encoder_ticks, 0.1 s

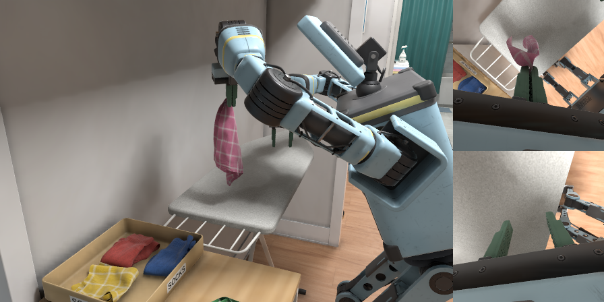R joints 136 59 -102 128 -78 89 -38, 391 -251 1012, 0 0 -100, -97 -26 0, 55. L joints 146 29 -86 84 119 -95 2, 498 99 1243, 10 -26 -96, -86 -50 5, 2. Torso joints 423. Base. Camera 179 1155 1466, 29 -90 -33, -95 -30 -1
3591,2722,892,3500,1162,3055,1617,55,3714,2376,1072,3001,3404,962,2072,2,423,0,0,2048

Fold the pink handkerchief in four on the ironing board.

3590,2721,892,3500,1162,3054,1617,55,3708,2369,1074,3003,3395,969,2029,0,424,0,0,2048
